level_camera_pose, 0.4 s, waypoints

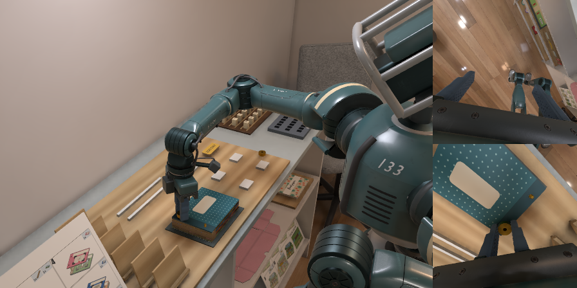R -71 758 975, 0 100 0, 41 0 -91, 24. L 141 562 377, 0 100 0, -28 0 96, 110. Base. Camera 827, 1 49 87, 100 -2 0
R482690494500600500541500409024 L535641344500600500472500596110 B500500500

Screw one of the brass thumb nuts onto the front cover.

R482690494500600500455500411000
